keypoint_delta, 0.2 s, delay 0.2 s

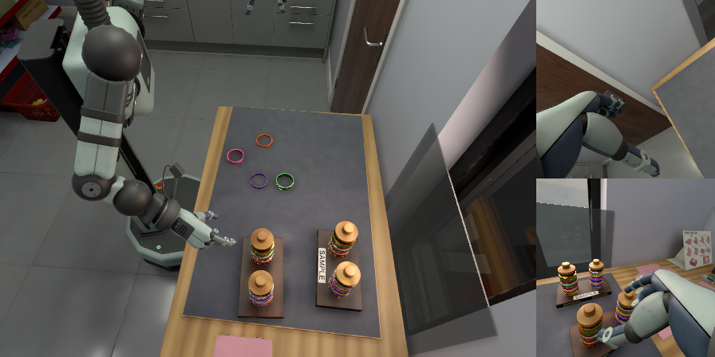R -94 639 297, 56 75 36, 59 -5 -81, 45, tips 13 0 104, 12 78 105, 5 37 62, -9 33 56. L -4 462 885, 0 100 0, -99 0 -17, 81, tips 13 10 103, 18 -89 104, 3 -89 105, -11 -90 102. Base. Camera 893, 1 83 56, 100 -1 0

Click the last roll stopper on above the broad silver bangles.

done
